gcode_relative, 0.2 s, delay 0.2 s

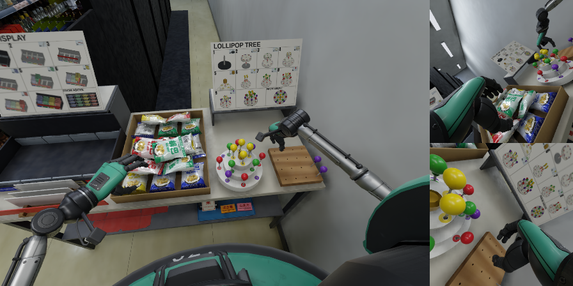R 465 -363 117, -14 -29 -95, 99 -2 -14, 35, tips 15 22 124, 24 72 125, 7 72 125, -10 40 66, -21 39 59. L 387 161 187, 43 -36 -82, -62 54 -57, 64, tips 15 -7 124, 21 -86 125, 4 -86 125, -12 -87 121, -27 -89 109. Base. Camera 77 -16 676, 62 -13 -77, -21 -98 0

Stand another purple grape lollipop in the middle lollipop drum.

T1 G91 G1 X-12.6 Y-28.9 Z-2.4 A-2.8 B-0.6 C-7.8 S35.2
T2 G91 G1 X0.0 Y0.0 Z0.0 A0.0 B0.0 C0.0 S63.3
